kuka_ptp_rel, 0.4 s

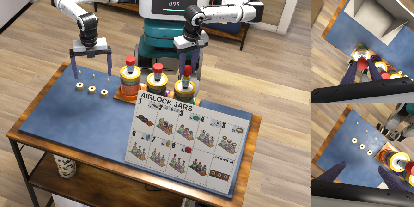R joints 111 56 -96 91 -78 101 23, 480 -330 197, 0 0 -100, -22 98 0, 128. L joints 112 16 -88 74 109 -103 88, 490 60 256, 0 0 -100, 46 -89 0, 41. Torso joints 378. Base. Camera 1689 -67 1318, -69 0 -73, -4 100 4

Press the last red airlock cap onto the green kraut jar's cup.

R: PTP_REL {A1 -0.04, A2 0.04, A3 -0.01, A4 0.04, A5 -0.03, A6 -0.06, A7 -0.01}
L: PTP_REL {A1 -0.89, A2 0.96, A3 -2.04, A4 2.43, A5 -0.12, A6 2.77, A7 0.61}
L: GRIP(27.7)
